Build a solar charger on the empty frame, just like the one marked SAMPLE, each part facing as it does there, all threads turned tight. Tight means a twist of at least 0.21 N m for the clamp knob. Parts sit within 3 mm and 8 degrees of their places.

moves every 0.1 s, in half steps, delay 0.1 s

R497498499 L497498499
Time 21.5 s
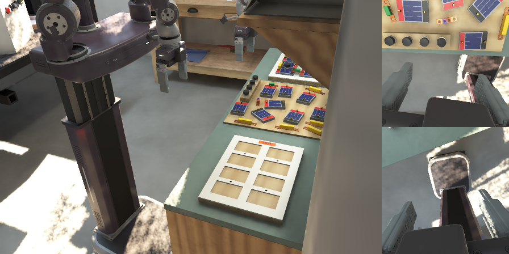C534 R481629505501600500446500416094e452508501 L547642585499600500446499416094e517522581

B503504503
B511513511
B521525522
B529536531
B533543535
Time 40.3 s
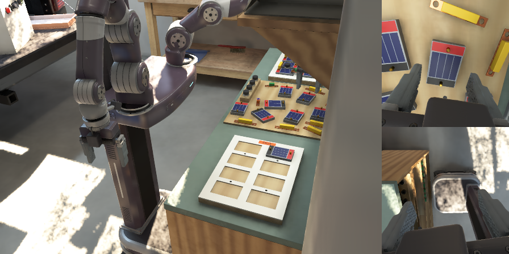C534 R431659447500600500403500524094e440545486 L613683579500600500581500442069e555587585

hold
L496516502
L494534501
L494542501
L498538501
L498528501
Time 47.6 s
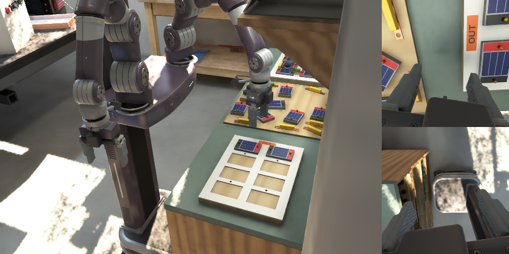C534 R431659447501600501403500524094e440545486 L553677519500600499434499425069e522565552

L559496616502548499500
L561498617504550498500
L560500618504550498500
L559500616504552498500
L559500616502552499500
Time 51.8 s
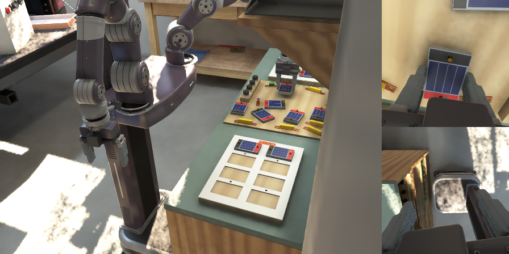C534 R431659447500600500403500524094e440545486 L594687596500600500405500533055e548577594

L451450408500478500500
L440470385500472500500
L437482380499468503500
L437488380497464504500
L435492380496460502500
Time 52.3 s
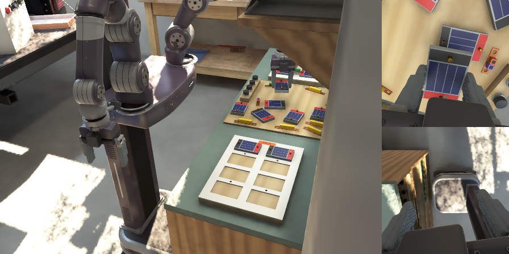C534 R431659447500600500403500524094e440545486 L583675574500600501401500513055e538565582

L435494380498456501500
L435496380498454501500
L434496379498452501500
L435498380496452502500
L437500380496452502500
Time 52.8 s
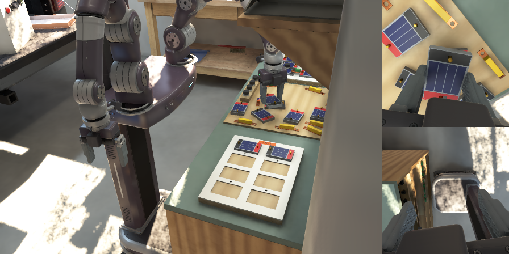C534 R431659447500600500403500524094e440545486 L566674543500600501404501474055e528563565

L437500380496452502500
L437500380498452501500
L435502380498452501500
L435504380496454502500
L436506382496456502500
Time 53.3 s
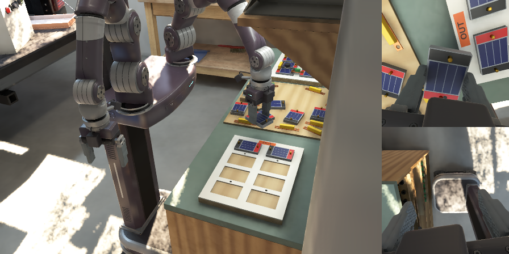C534 R431659447500600500403500524094e440545486 L551674515500600501421501439055e519566548

L441508387496460502500
L446510397498464501500
L456514417497468499500
L466516437497472499500
L478516462496480502500
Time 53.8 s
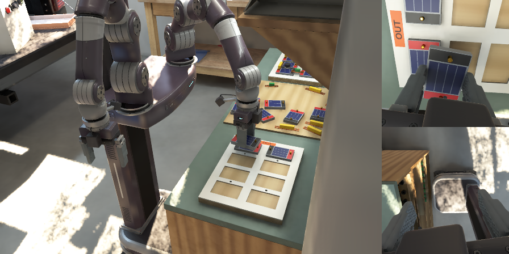C534 R431659447500600500403500524094e440545486 L535677485500600501450501413055e512576533

L487514479498488501500
L494508492498494501500
hold
hold
hold
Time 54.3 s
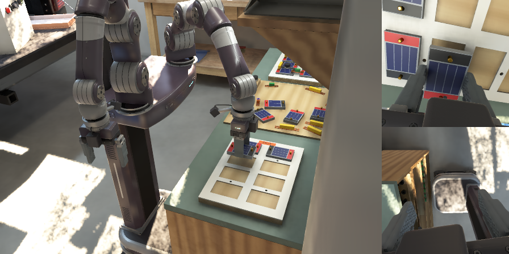C534 R431659447500600500403500524094e440545486 L532680479499600500459500409055e510580530

hold
hold
L502498504
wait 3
L497512504
L497526504
L497534504
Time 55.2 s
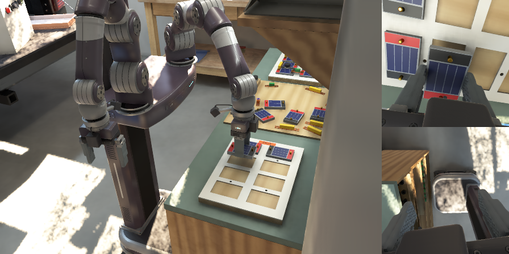C534 R431659447500600500403500524094e440545486 L532681479499600500459500409055e511580529

L499532503
L499528503
L499520503
L499512503
L499508503
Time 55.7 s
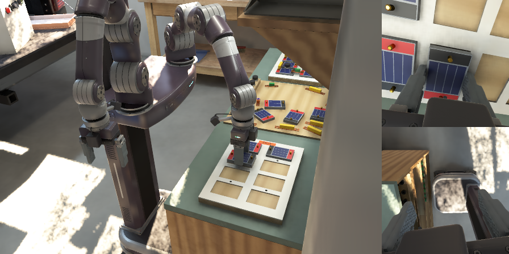C534 R431659447500600500403500524094e440545486 L532689479499600500459500409055e511585527

hold
hold
L499500503499500498510
L499498503499500498508
hold
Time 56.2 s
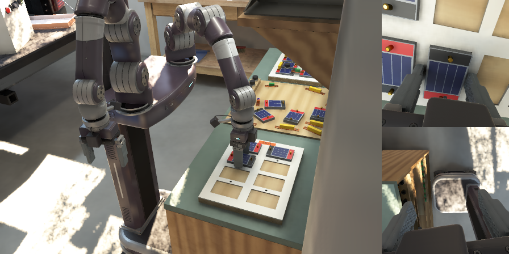C534 R431659447500600500403500524094e440545486 L532690480500600500459500409065e511586527

hold
hold
hold
hold
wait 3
L499486503
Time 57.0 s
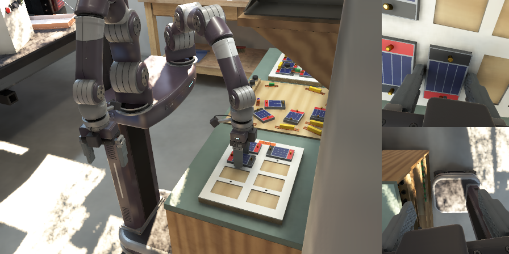C534 R431659447500600500403500524094e440545486 L532690480500600500459500409063e511586527

L502472504
L513452513500508500500
L532442528500516500506
L562450552500528500500
L588466572501536497500
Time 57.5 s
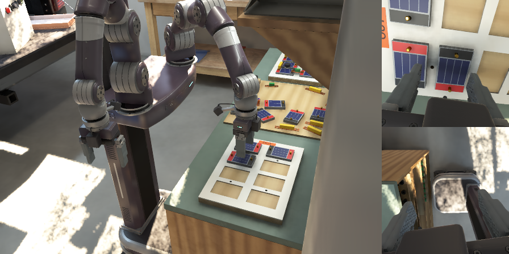C534 R431659447500600500403500524094e440545486 L536680483500600500452500412069e512579531

L603480585501544497500
L607488587501550497500
L607492587503554496500
L607494587502558495500
L607496587502560495500
